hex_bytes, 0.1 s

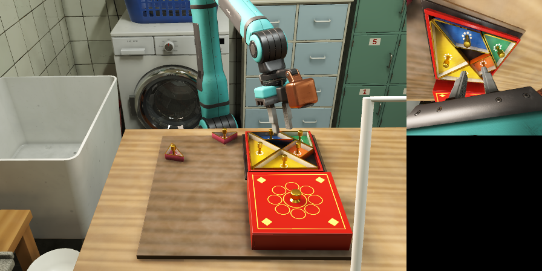R 198 609 970, 17 92 -34, 89 0 45, 33. Camera 705, -2 54 84, 100 3 0

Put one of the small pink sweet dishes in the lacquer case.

8D57437A48337FA87DB43
